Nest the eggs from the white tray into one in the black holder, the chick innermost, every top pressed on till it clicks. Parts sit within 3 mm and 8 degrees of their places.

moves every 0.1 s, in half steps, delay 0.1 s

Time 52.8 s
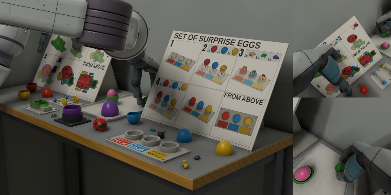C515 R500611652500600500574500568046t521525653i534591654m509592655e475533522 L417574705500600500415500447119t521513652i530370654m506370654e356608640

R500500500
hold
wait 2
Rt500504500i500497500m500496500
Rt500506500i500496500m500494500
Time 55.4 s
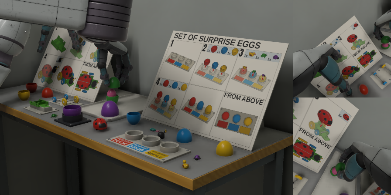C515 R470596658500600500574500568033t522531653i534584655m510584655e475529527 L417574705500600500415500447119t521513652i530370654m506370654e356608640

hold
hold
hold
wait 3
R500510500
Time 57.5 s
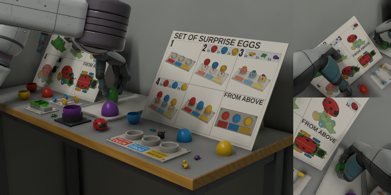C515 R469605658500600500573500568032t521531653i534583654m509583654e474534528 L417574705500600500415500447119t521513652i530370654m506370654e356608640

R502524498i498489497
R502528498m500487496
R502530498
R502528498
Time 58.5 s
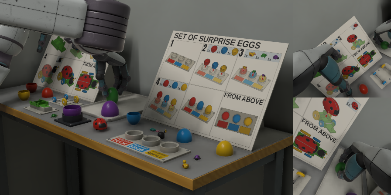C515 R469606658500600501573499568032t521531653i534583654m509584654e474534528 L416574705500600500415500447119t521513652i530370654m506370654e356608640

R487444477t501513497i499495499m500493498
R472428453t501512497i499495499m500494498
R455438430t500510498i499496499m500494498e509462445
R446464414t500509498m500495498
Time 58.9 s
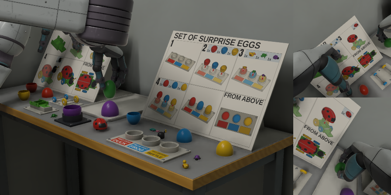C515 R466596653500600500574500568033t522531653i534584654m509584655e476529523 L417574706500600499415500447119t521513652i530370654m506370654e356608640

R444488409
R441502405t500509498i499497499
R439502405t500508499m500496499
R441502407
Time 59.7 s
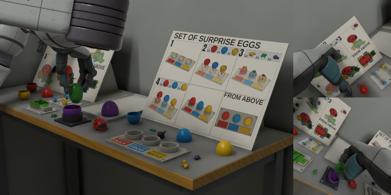C515 R443592616500600501574499568034t521530653i533584654m509584655e474528495 L417574705500600500415500447119t521513652i530370654m506370654e356608640

hold
R500502498
R500500498498500500500
hold
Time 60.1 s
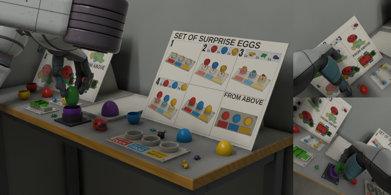C515 R441593614500600500574500568034t521530654i533584654m509584655e474529493 L417574706500600500415500447119t521513652i530370654m506370654e356608640

hold
hold
R500506500
R500516500e500500500
R500530500
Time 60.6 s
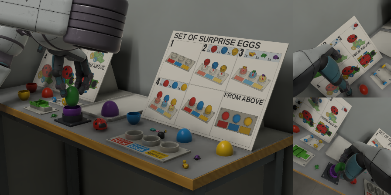C515 R441593614500600500574500568034t521530654i533584654m509584655e474529493 L417574705500600500415500447119t521513652i530370654m506370654e356608640

R500538500
R500538500
R500526500
R500514500
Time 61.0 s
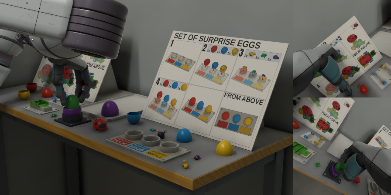C515 R441600614500600499573501568034t521530654i533584654m509584655e473532493 L417574705500600500415500447119t521513652i530370654m506370654e356608640

Rt499508499i500497500
hold
hold
hold
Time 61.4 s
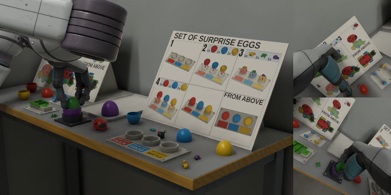C515 R441601614500600500574500568034t521530654i534584655m509584655e473532493 L417574705500600500415500447119t521513652i530370654m506370654e356608640

R500500500
hold
hold
hold
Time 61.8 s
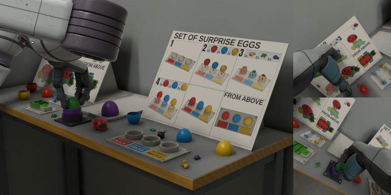C515 R441601614500600500574500568034t521530654i534584655m509584655e473532493 L417574705500600500415500447119t521513652i530370654m506370654e356608640

R500500500
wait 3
Rt500507498
Rt500503499i500499499m500498499
Rt500499500i500501500m500501500
hold
Rm500501500
R500496500t500499500i500501500m500501500
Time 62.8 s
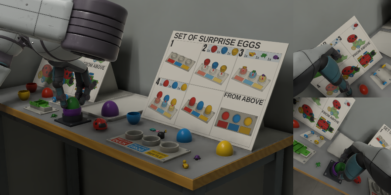C515 R441601614500600500574500568037t521529654i534585655m509586655e473532493 L417574705500600500415500447119t521513652i530370654m506370654e356608640

R502488500t500498500i500502500m500502500
R510468504t500495500i500505500m500505500
R523448511t501493500i500508500m500508500
R545452524t501492500i500510500m500510500
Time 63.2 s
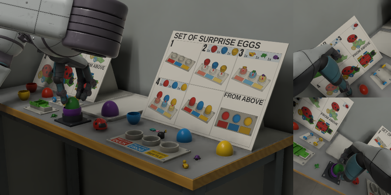C515 R442596614500600500574500568043t520526654i534589655m509589655e473531493 L417574705500600500415500447119t521513652i530370654m506370654e356608640

R572474539t501492500i500509500m500509500
R586506546m500505500
R590532550502498500500e503502518
R578544542
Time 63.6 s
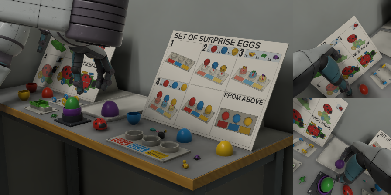C515 R458593623500600499573501568062t521517654i534599655m509599655e474526495 L417574705500600500415500447119t521513652i530370654m506370654e356608640

R560538531
R535528516
R514512507
hold
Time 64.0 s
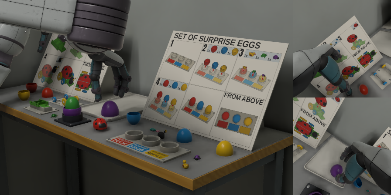C515 R469600628499600500573501568062t521517654i534599655m509599655e475528499 L417574705500600500415500447119t521513652i530370654m506370654e356608640

hold
hold
hold
hold
R500506500
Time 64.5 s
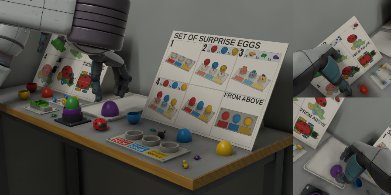C515 R469600629500600500573500568062t521517654i534599655m509599655e474528499 L417574705500600500415500447119t521513652i530370654m506370654e356608640

R500512500
R500522498
R500532498500502500500
R500538500
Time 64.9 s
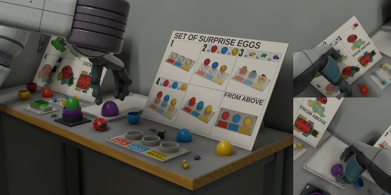C515 R469604628500600500573500568062t521517654i534599655m509599655e474530499 L417574705500600500415500447119t521513652i530370654m506370654e356608640

R500538502
R502528500
R502518500
hold
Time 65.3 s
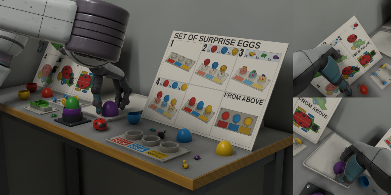C515 R469611628500600500574500568062t521517654i534599655m509599655e473534499 L417574705500600500415500447119t521513652i530370654m506370654e356608640

hold
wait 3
Rt500506500i500496500m500496500
Rt500507500i500495500m500495500
Ri500495500m500495500
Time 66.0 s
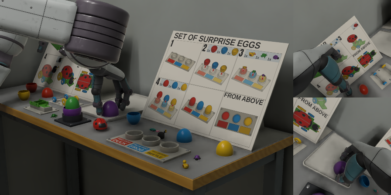C515 R469611628500600500574500568061t522518654i534599655m509598655e473534499 L417574705500600500415500447119t521513652i530370654m506370654e356608640

Rt500505500i500494500m500495500
Rt500500499i500494500m500499500
Ri500499500m500499500
Rt500506499i499499499m500498499
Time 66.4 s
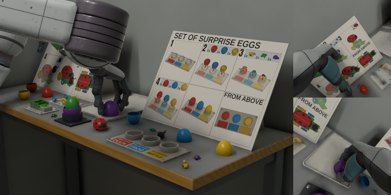C515 R469611628500600500574500568050t522522654i534592655m509593655e473534499 L417574705500600500415500447119t521513652i530370654m506370654e356608640

Rt501512498i499497499m500495498
Rt501514498i499495499m500494498
Rt501512498
R498498498i500494500m500494499
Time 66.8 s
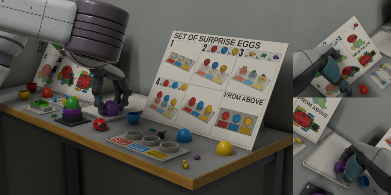C515 R469611628500600500574500568048t522524653i534592654m509593654e473534499 L417574705500600500415500447119t521513652i530370654m506370654e356608640

R498490498i500494499
R490476494
R479456489
R463442482
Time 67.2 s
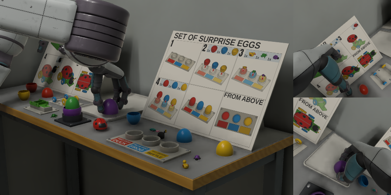C515 R468609628500600500574500568046t522525653i534591654m509592654e474533499 L417574705500600500415500447119t521513652i530370654m506370654e356608640

R445436473e503468486
R430436465e503468486
R424436462e503470484
R424450462
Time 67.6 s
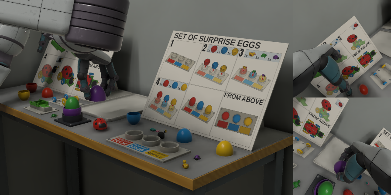C515 R457596622500600501574499568046t522525653i534591654m509592654e474527495 L417574705500600500415500447119t521513652i530370654m506370654e356608640

R432470467
R449496474
R467514484
R482518491
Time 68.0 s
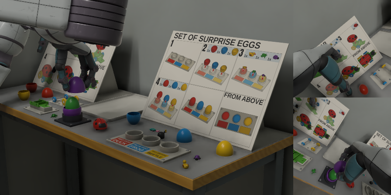C515 R443589615501600501574499568046t522525653i534591654m509592654e474526493 L417574705500600500415500447119t521513652i530370654m506370654e356608640

R492510496
hold
hold
hold
hold
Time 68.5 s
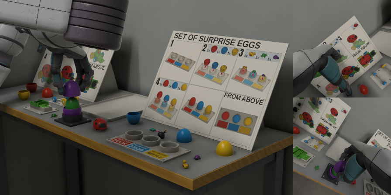C515 R441591614500600500574500568046t522525653i534591654m509592654e474527493 L417574705500600500415500447119t521513652i530370654m506370654e356608640

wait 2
R500510500
R500524500
R498538498
R498546498
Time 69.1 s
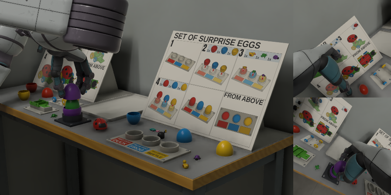C515 R441594614500600500574500568046t522525653i534591654m509592654e474529493 L417574705500600500415500447119t521513652i530370654m506370654e356608640

R498540500
R498530500
R500518500
R500510500
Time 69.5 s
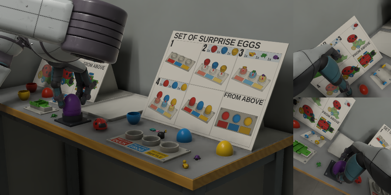C515 R440602614500600500574500568048t522524653i534591654m509592654e473533493 L417574705500600500415500447119t521513652i530370654m506370654e356608640

hold
R500508500
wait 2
R500510498t501519497i499492499m499491498
R502512498t502527495i498488498m499487497
R502514498t502528494
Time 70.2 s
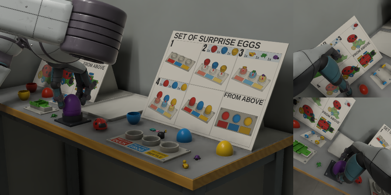C515 R440602614500600501574499568048t522524653i534591654m509592654e472534493 L417574705500600500415500447119t521513652i530370654m506370654e356608640

R502518500i499487498m500487496
R500520500
R500522498
R502524498
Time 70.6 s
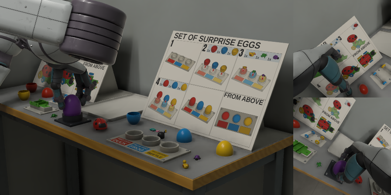C515 R440602614500600501574499568047t522524653i534591654m509592654e472534493 L417574705500600500415500447119t521513652i530370654m506370654e356608640

R502524498
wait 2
R502518498
R502512498
R502508498
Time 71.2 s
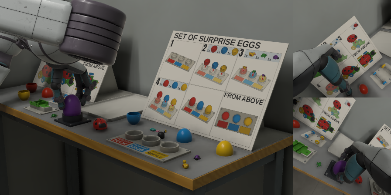C515 R440602614500600501574499568047t522524653i534591654m509592653e472534493 L417574705500600500415500447119t521513652i530370654m506370654e356608640

R500504500t501521496i498491498m500490498
R500504500t500507499i499497499m500497499
Rt500499500i501500500m500500499
Ri501500500m500501500
